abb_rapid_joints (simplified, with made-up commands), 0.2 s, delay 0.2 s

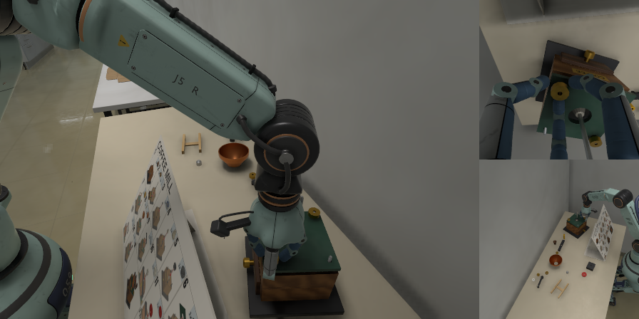R joints 27 26 89 6 57 -85, 463 -238 903, 0 0 -100, 57 82 0, 31, tips 0 -23 147, 20 12 146, -21 11 147. Torso joints 186. Base. Camera 316 -458 1303, 30 76 -57, 93 -37 -1
MoveAbsJ [26.9,25.5,88.6,5.7,56.5,-85.0], v10, fine, tool0;
g_MoveTo 31.1;
Set_thumb [0.0,-23.4,147.0];
Set_index [20.3,11.9,146.4];
Set_middle [-20.6,11.5,146.8];
Set_torso [185.5];
Set_base [0.0,0.0,0.0];

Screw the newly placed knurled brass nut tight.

MoveAbsJ [26.9,25.7,88.2,5.8,56.7,-136.8], v10, fine, tool0;
g_MoveTo 28.7;
Set_thumb [0.0,-20.4,147.0];
Set_index [18.4,10.9,146.4];
Set_middle [-18.2,10.5,146.7];
Set_base [0.1,0.0,0.0];
